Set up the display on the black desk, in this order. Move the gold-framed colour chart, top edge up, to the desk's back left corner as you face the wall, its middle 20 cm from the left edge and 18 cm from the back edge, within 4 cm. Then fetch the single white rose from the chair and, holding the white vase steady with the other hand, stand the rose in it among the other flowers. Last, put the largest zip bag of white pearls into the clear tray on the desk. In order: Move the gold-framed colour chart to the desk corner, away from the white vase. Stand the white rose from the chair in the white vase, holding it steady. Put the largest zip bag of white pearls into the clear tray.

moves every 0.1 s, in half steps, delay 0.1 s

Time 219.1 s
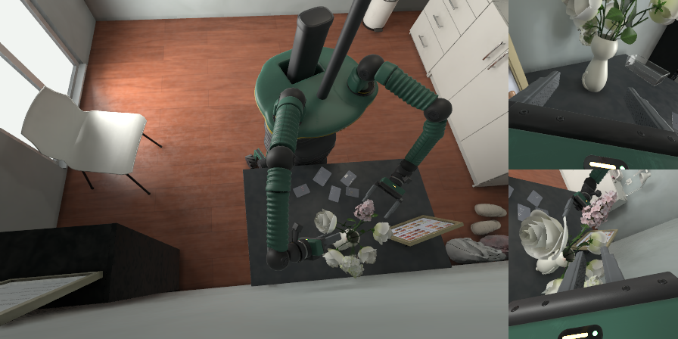C568 R581747285584543532549414485027e526697339 L651806324439527426423500564110e685714404

B492503490
B480509473
B467516457
B458520446
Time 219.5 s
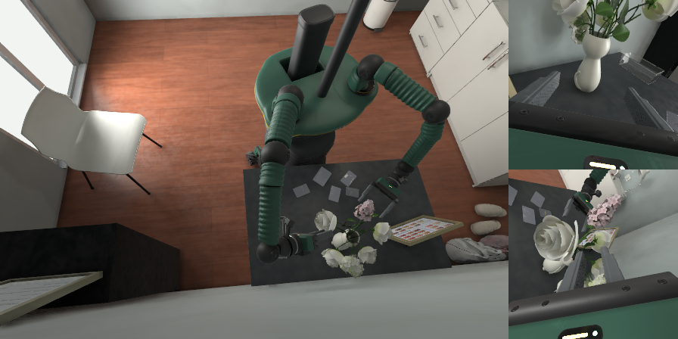C568 R572748290586543528549414482027e521697346 L643807326434528430427499568110e683714404

B455522441
B457521443
B463517451
B474511465
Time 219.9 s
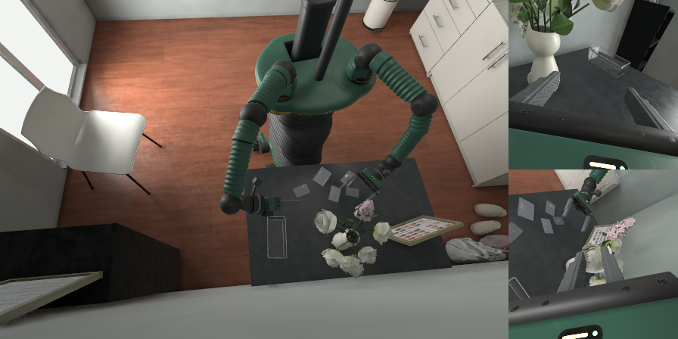C568 R544746318590543512544414475027e504696379 L621805340423527442440500580110e674714408

B488505483
hold
hold
hold
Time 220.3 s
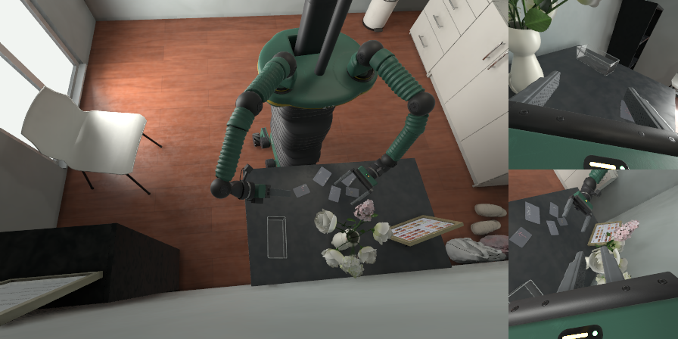C568 R538747325590543508543414472027e499697392 L615806343421527446443500582110e670715410

hold
hold
hold
hold
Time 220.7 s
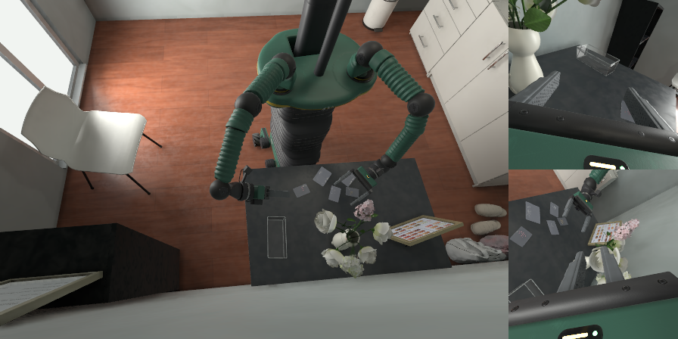C568 R537747324590543508543414472027e499697391 L615806343421527446444500583110e670714409

hold
hold
hold
R514512514506506501523
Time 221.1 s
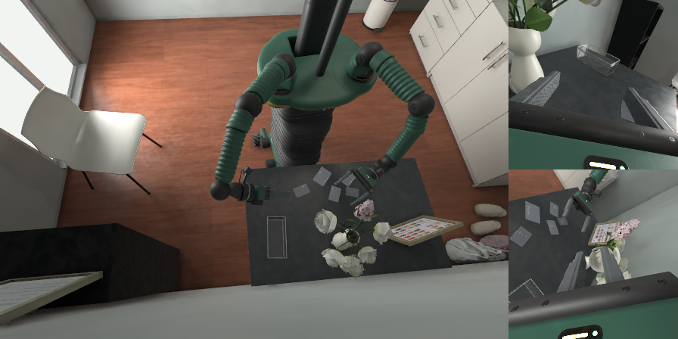C568 R538747324590543508543414472027e499697391 L615806343421527446443500583110e670714409

R529530526511514502500
R543544536517522503500
R550552543521526506500
R551558548523528506500
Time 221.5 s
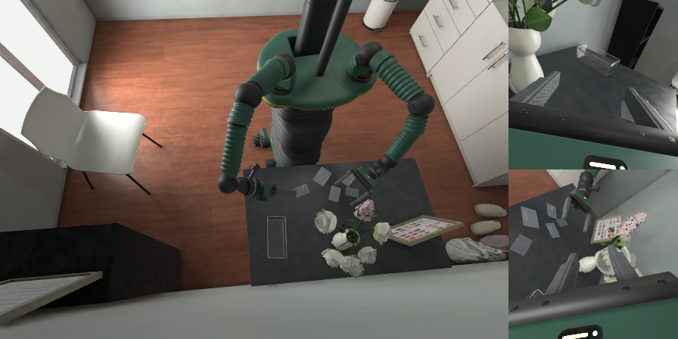C568 R545755329590544501540418459050e499688395 L615806343421527446444500583110e670714409

R551560548525528505500
R551560548525528505500
R550558546525528505500
R549558545525528505500
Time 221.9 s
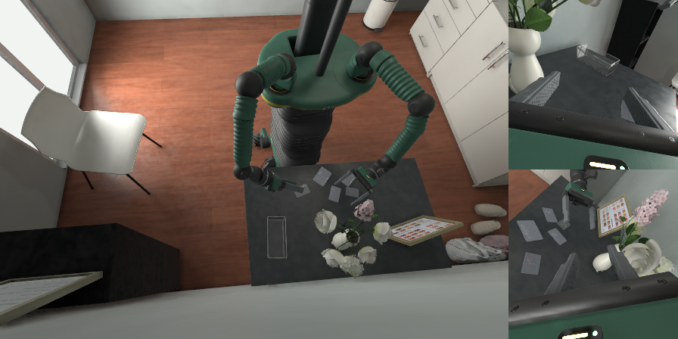C568 R556769339588547490531429437050e500680399 L615806343421527446444500583110e670715409

R549556545523528506500
R549556545523528506500
R548556543525530505500
R546556541525530505500
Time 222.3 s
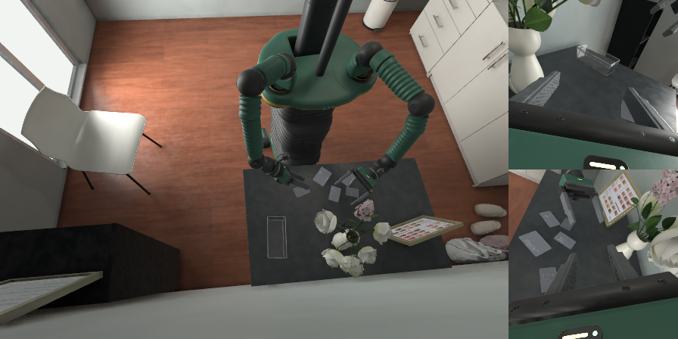C568 R566782348583553481518443420050e501678400 L615806343421527446444500583110e670715409

R545556542523528506500
R545556542523528506500e499528484
R546556544525528505500e498536479
R547556546525528505500e511538473
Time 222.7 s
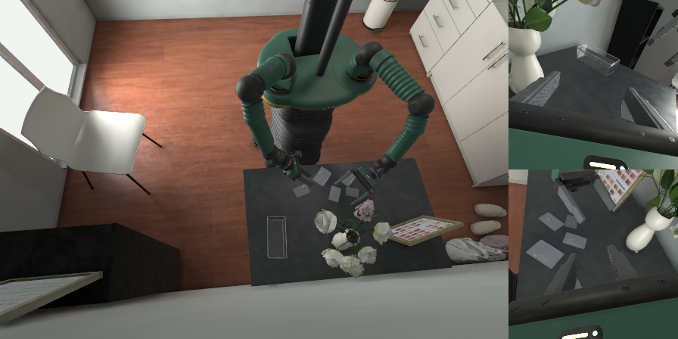C568 R575794356577559475503458409050e500682398 L615806343421527446443500583110e670715409

R547558546525530505500e541532464
R547560546525530505500
R547560546523530506500
R549560545523530506500
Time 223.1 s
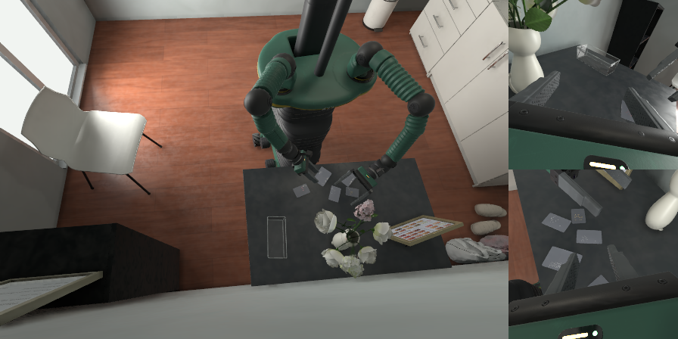C568 R587809367568567471481478404050e507690390 L615806343421527446443500582110e670714409

R547562546524530508500
R545562547523530506500
R543558546522528505500
R535546539518522505500e584532490
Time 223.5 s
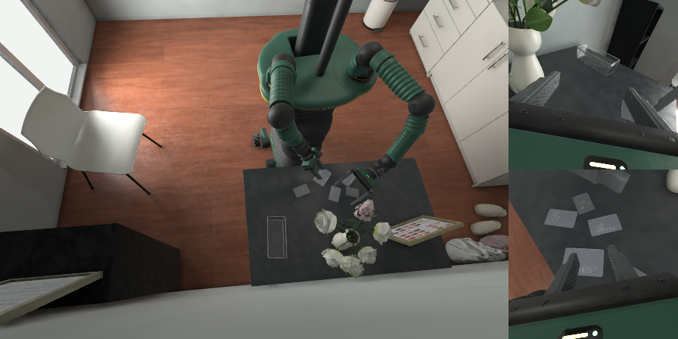C568 R597823377559575470461494408050e528699382 L615806343421527446443500582110e670714409

R526532528512516504500e577514497
R514516514e546508501
hold
hold
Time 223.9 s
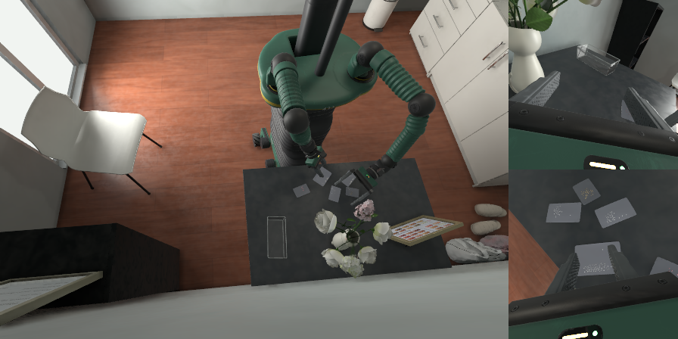C568 R602830382554579471453500412050e542704381 L616806343421527446443500583110e670715409

hold
hold
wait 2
R497496499
hold
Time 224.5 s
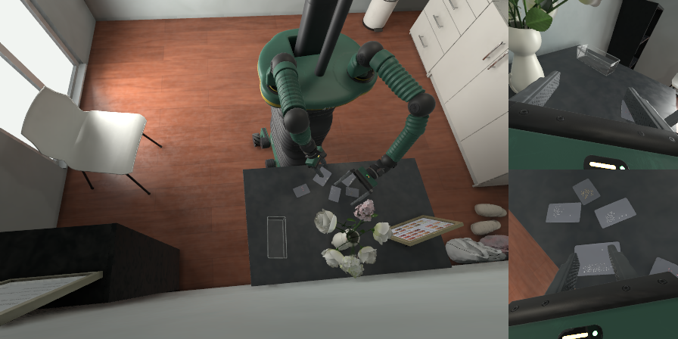C568 R602829381554579471453500412050e542704381 L616806343421527446443500582110e670715409

hold
hold
R506510498e519506500
R514522496e534518501
